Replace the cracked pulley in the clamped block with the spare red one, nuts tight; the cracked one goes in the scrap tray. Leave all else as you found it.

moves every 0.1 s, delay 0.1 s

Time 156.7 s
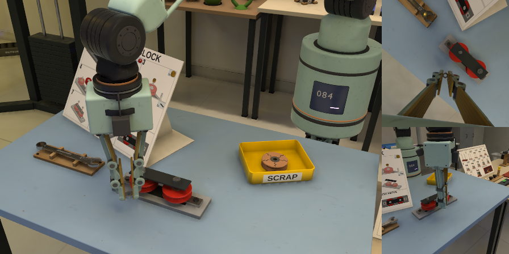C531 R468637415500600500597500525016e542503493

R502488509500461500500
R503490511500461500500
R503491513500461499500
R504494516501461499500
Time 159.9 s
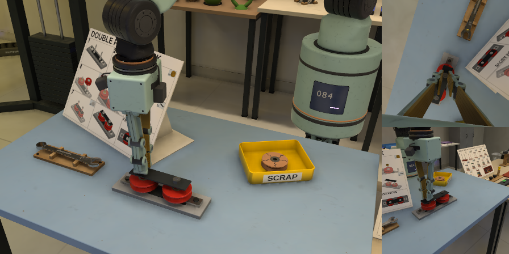C531 R473637437500600500528500596016e544487505

R500502500500541500500
R500502500500542500500
R500502500500541500500
R500501500500541500500
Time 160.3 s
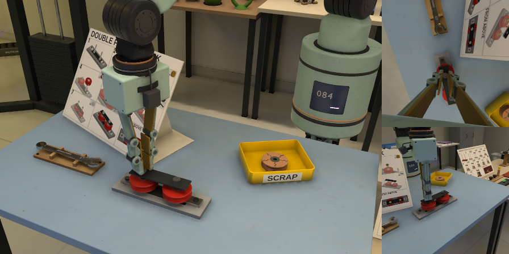C531 R473637437500600500583500556016e544487505

R500501499500541500500
R500501499500541500500
R500501499500541500500
R500501500499541500500
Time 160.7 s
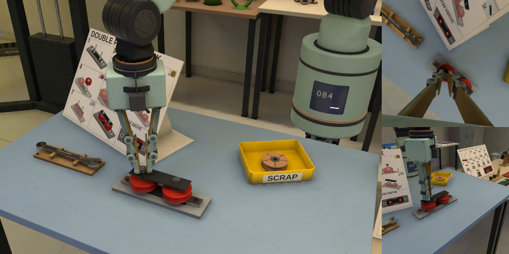C531 R473637437500600500600500505016e544487505

R500501500499541500500
R499501499500541500500
R499501499500541500500
R499501499500540500500
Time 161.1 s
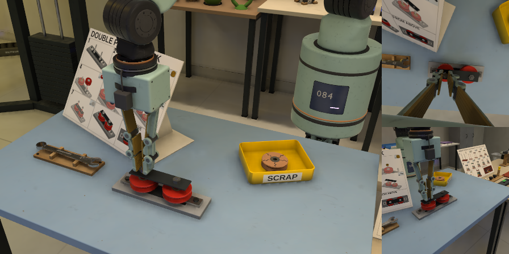C531 R474637437500600500585500447016e544487505

R499501500500540500500
R499501500500541500500
R499501500500541501500
R499501500500540500500
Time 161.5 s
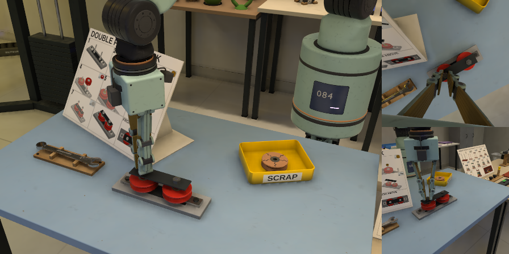C531 R474637437500600500538500408016e544487505

R499501500500541500500
R499501500500541500500
R499501500500541501500
R499501501500540501500
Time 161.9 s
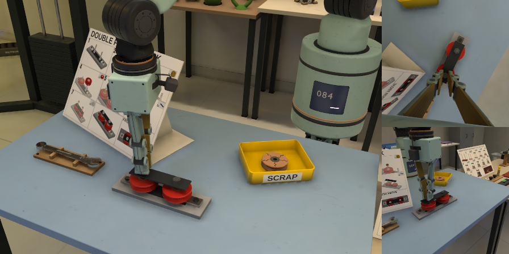C531 R474637437500600500471500404016e544487505

R499501501500540500500
R499501501500541500500
R499501501500541500500
R499501501500541500500
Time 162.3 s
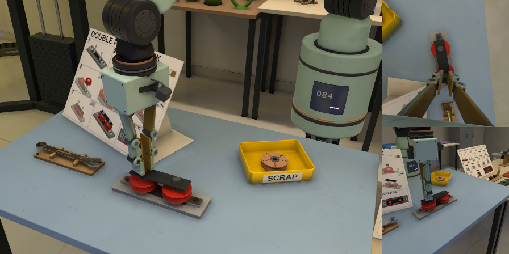C531 R474637437500600500426500433016e544487505

R499501501500540500500
R500501501500540500500
R500501501500541500500
R500501502500541500500
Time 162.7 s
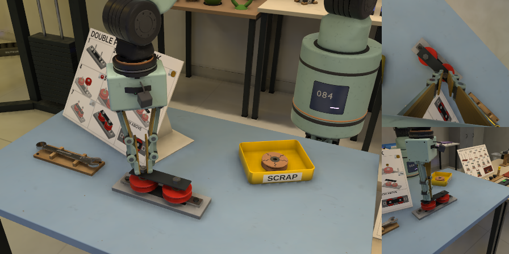C531 R473638437500600500400500495016e544487505

R500501502500541500500
R500500502501540500500
R500500501501530500500
R500500501500514500500
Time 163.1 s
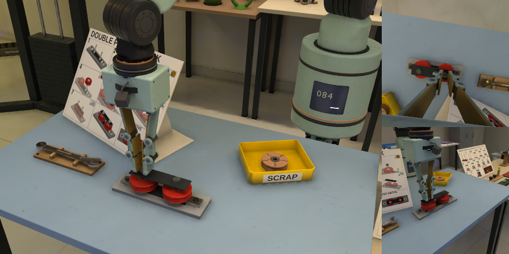C531 R473638437500600500415500552016e544487505

hold
hold
R500500501500499500512
hold
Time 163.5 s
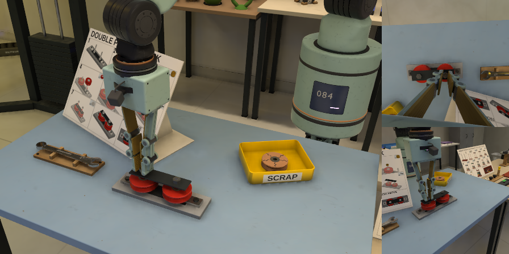C531 R473638437500600499418500558016e544486505

hold
hold
R500500500501496500500
R500500500501481500500
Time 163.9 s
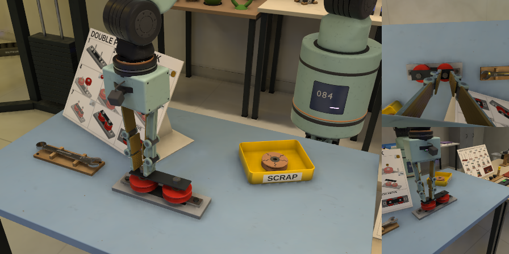C531 R473638437500600500417500556028e544487505

R501500500500466500500
R500500500500460500500
R500500500500459500500
R500501500500459499500
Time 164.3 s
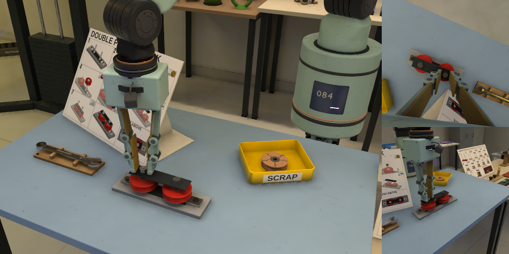C531 R473638437500600500400500503028e544487505

R500500501500459500500
R500500500500459500500
R501499500500459500500
R500500500500459500500
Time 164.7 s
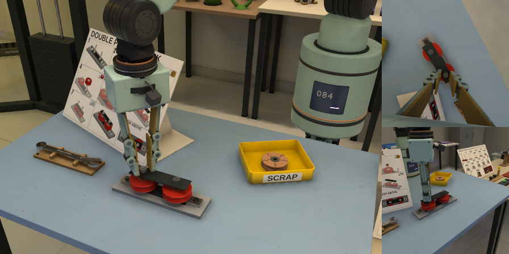C531 R473638437500600500417500444028e544486505

R500500500500459500500
R500500500500459500500
R500500500500459500500
R500500500500459500500
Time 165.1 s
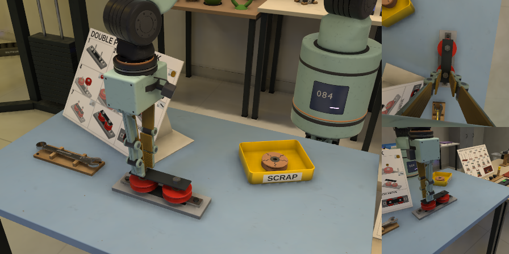C531 R474638437500600500458500409028e544486505

R500500500500459500500
R500500500500459500500
R500500500500460500500
R500500500500459500500
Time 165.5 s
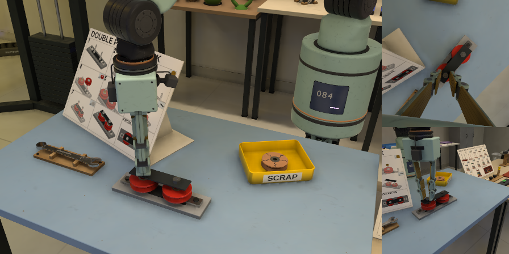C531 R473638437500600500527500404028e544486505

R500500500500459500500
R500500500500459500500
R500500500501459500500
R500499500500459500500
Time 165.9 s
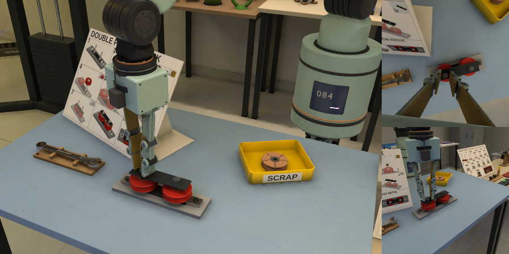C531 R473638437500600500578500437028e544487505

R500500500500459500500
R499500500500459500500
R500500499500459500500
R500500500500459500500
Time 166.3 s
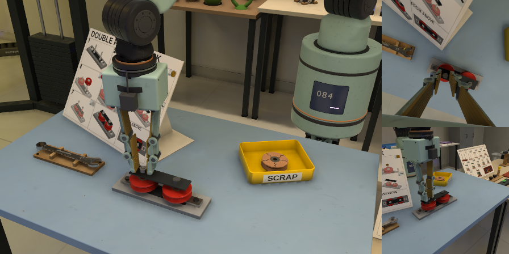C531 R473637437500600500599500487028e544487505

R500500500500460500500
R500500500500460500500
R500500500500459500500
R500500500500459500500
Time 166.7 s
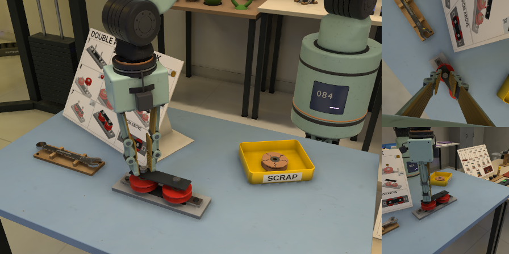C531 R473638437500600500588500547028e544487505

R500500500500459500500
R500500500499459500500
R500500500499459500500
R500500500500459500500
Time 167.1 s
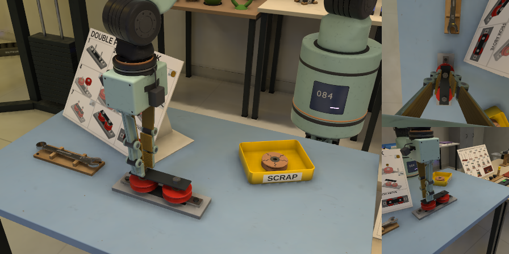C531 R473637437500600500537500593028e544487505

R500500500500468500500
R500500500500485500500
hold
hold
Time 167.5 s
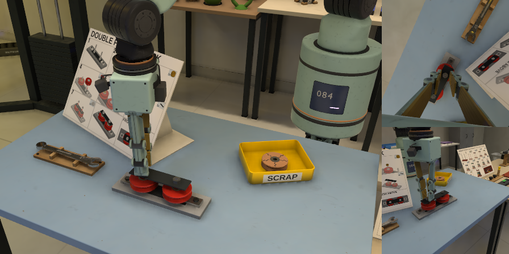C531 R473637437500600500508500600028e544487505

R500500500500501500482
hold
hold
hold
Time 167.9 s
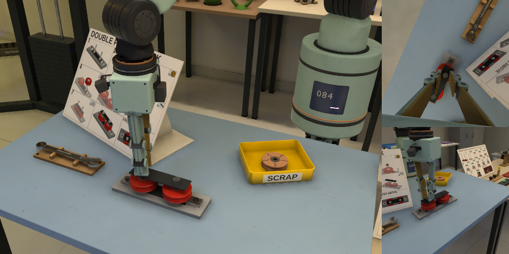C531 R473638437500600500509500600022e544487505

hold
hold
R500500501500500500493
R500500501500500500504
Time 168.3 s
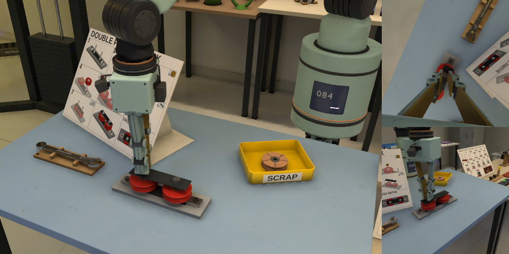C531 R473638437500600500509500600016e544487505

R500500501500509500500
R500500500500526500500
R500500500500537500500
R500500500500541500500
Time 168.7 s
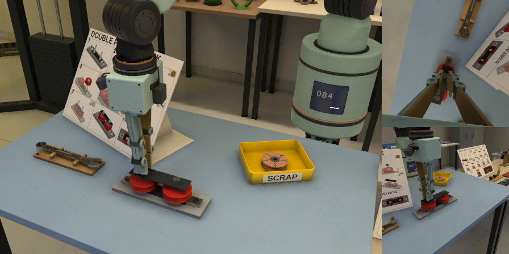C531 R473638437500600500541500591016e544487505

R500500501500541500500
R500500501500541500500
R500500501500541500500
R500500500500541500500
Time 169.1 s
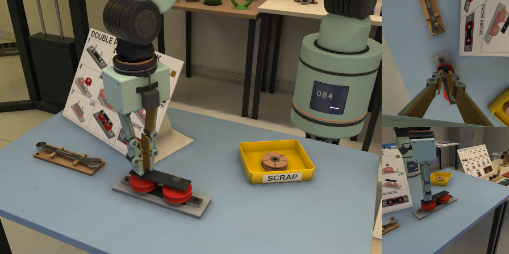C531 R473638437500600500587500550016e544486505

R500500500500541500500
R500500500500541500500
R500500501500541500500
R500500501500541500500
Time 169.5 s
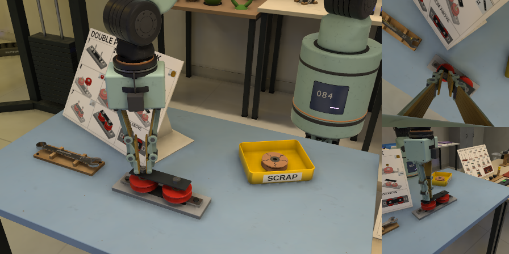C531 R473638437500600500600500498016e544486505

R500500501500541500500
R500500500500541500500
R500500500500541500500
R500500501500540500500
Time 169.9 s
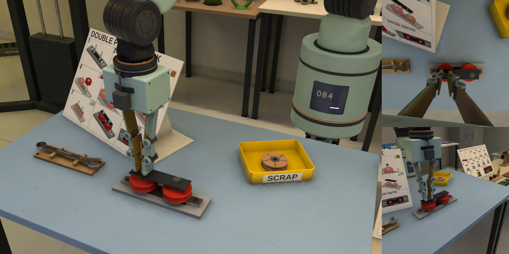C531 R473638437500600500580500440016e544486505

R500500501500541500500
R500500501500541500500
R500500500500541500500
R500500501500541500500
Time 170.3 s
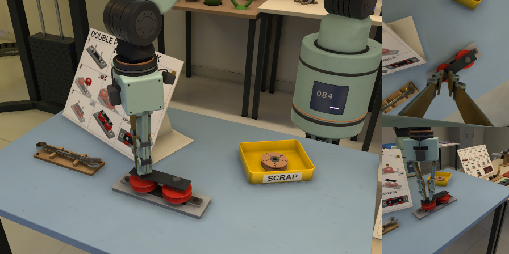C531 R473638437500600500522500403016e544487505

R500500501500541500500
R500500501500541500500
R500500501500541500500
R500500501500541500500
